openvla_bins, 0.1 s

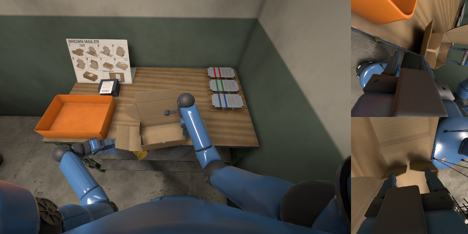R 46 54 836, 0 55 84, 16 83 -54, 79. L -348 147 810, 57 -3 82, 71 -49 -51, 53. Base. Head -3 56. Camera 1626, 0 -56 -83

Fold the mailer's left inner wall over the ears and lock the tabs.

128 128 128 128 128 128 216 137 120 119 124 122 135 143 128 128 128 128 128
